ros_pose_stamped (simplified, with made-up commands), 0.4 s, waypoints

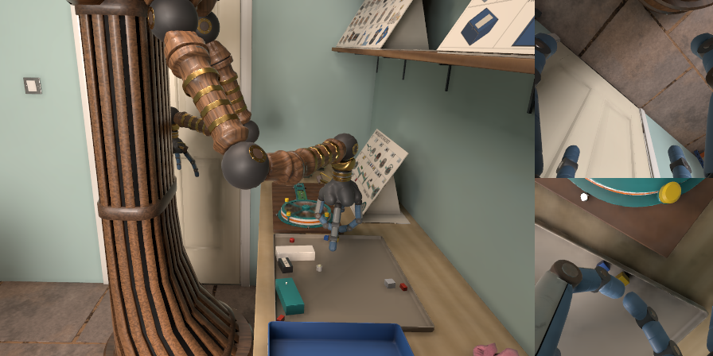R 568 -168 39, 1 3 -100, 97 -25 0, 5, tips 0 -12 163, 144 0 160, 0 12 163, -146 0 157. L -117 519 1, 0 0 -100, 0 -100 0, 195, tips 0 110 179, 110 0 179, 0 -110 179, -110 0 179. Base. Camera 337 -1375 611, 0 95 -31, 100 1 2
right_pose: {position: {x: 0.5681, y: -0.1682, z: 0.0386}, orientation: {x: -0.791, y: -0.612, z: -0.010, w: 0.008}}
right_gripper: {position: 0.0050}
right_thumb: {thumb_x: 0.0000, thumb_y: -0.0122, thumb_z: 0.1629}
right_index: {index_x: 0.1436, index_y: 0.0000, index_z: 0.1597}
right_middle: {middle_x: 0.0002, middle_y: 0.0124, middle_z: 0.1630}
right_ring: {ring_x: -0.1464, ring_y: -0.0001, ring_z: 0.1571}
left_pose: {position: {x: -0.1171, y: 0.5186, z: 0.0006}, orientation: {x: 1.000, y: -0.001, z: 0.000, w: 0.001}}
left_gripper: {position: 0.1954}
left_thumb: {thumb_x: 0.0000, thumb_y: 0.1098, thumb_z: 0.1788}
left_index: {index_x: 0.1098, index_y: 0.0000, index_z: 0.1788}
left_middle: {middle_x: 0.0000, middle_y: -0.1098, middle_z: 0.1788}
left_ring: {ring_x: -0.1098, ring_y: 0.0000, ring_z: 0.1788}
base: {forward: 0.0000, left: 0.0000, turn_left: 0.000}

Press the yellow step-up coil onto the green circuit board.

right_pose: {position: {x: 0.5681, y: -0.1662, z: 0.0386}, orientation: {x: -0.791, y: -0.612, z: -0.010, w: 0.008}}
right_gripper: {position: 0.0048}
right_thumb: {thumb_x: 0.0000, thumb_y: -0.0126, thumb_z: 0.1630}
right_index: {index_x: 0.1469, index_y: 0.0000, index_z: 0.1569}
right_middle: {middle_x: 0.0002, middle_y: 0.0122, middle_z: 0.1630}
right_ring: {ring_x: -0.1460, ring_y: 0.0002, ring_z: 0.1578}
left_pose: {position: {x: -0.1169, y: 0.5192, z: 0.0004}, orientation: {x: 1.000, y: 0.000, z: -0.001, w: -0.001}}
base: {forward: -0.0001, left: -0.0002, turn_left: 0.000}
